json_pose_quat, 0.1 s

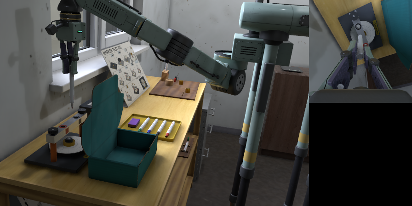R 720 359 287, -1 0 -100, -93 38 1, 12. Base. Camera 233 1260 521, 21 -92 -32, -97 -24 7
{"arm": {"position": [0.720, 0.359, 0.287], "rotation": [0.004, 0.557, -0.830, -0.002], "gripper": 0.012}, "base": [0.000, 0.000, 0.000]}

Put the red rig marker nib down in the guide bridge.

{"arm": {"gripper": 0.000}, "base": [0.000, 0.027, 0.000]}
